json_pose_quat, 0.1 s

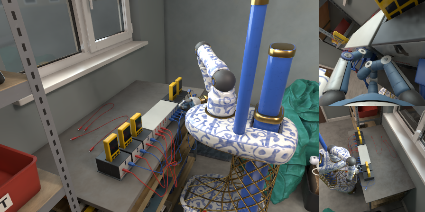R 345 -121 811, 68 71 -16, 7 -28 -96, 13, tips 0 -7 140, -18 -10 95, -9 13 148. Base. Camera -142 1044 1501, 42 -78 -47, -89 -46 -4
{"arm": {"position": [0.345, -0.121, 0.811], "rotation": [0.568, -0.736, 0.195, -0.312], "gripper": 0.013, "thumb": [0.000, -0.007, 0.140], "index": [-0.018, -0.010, 0.095], "middle": [-0.009, 0.013, 0.148]}, "base": [0.000, 0.000, 0.000]}

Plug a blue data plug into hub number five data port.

{"arm": {"position": [0.352, -0.121, 0.811], "rotation": [0.567, -0.735, 0.195, -0.318], "gripper": 0.000, "thumb": [0.000, 0.007, 0.131], "index": [-0.018, -0.010, 0.096], "middle": [0.004, -0.006, 0.138]}}
